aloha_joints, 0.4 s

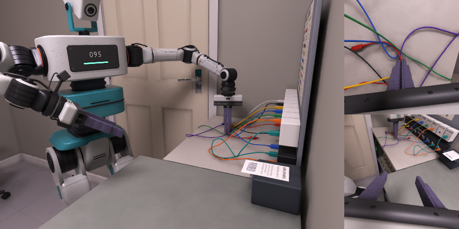R joints 125 58 -147 125 -10 17 -91, 400 -81 966, 18 82 -54, 98 -21 0, 80. L joints 91 76 -109 88 95 -68 -45, 439 482 821, 5 -7 -100, -82 -57 0, 3. Torso joints 354. Base. Camera 1013 -391 1193, -71 64 -27, 68 73 -4
[1.585, 1.330, -1.906, 1.534, 1.651, -1.184, -0.785, 0.02, 2.177, 1.020, -2.566, 2.183, -0.177, 0.297, -1.583, 0.62, 0.354, 0.000, 0.000, 0.000]

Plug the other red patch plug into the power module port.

[1.591, 1.372, -1.897, 1.609, 1.619, -1.182, -0.606, 0.00, 2.177, 1.020, -2.566, 2.183, -0.177, 0.297, -1.583, 0.62, 0.354, 0.000, 0.000, 0.000]
